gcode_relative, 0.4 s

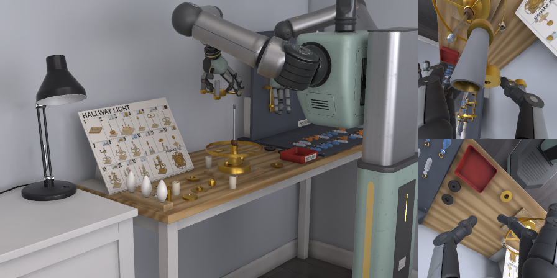R 482 -276 214, 0 0 -100, -68 73 0, 37, tips 0 -28 145, 23 103 129, 0 27 146, -23 102 129. L 586 -39 312, 17 -45 -88, 92 40 -2, 41, tips 0 31 144, 23 -78 145, 0 -28 146, -23 -79 145. Base. Camera -854 1641 630, 65 -73 -23, -75 -66 0

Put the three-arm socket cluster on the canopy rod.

T1 G91 G1 X-0.2 Y0.4 Z0.4 A0.0 B0.0 C0.0 S36.8
T2 G91 G1 X-67.3 Y13.8 Z2.6 A-0.3 B0.1 C-5.0 S25.8
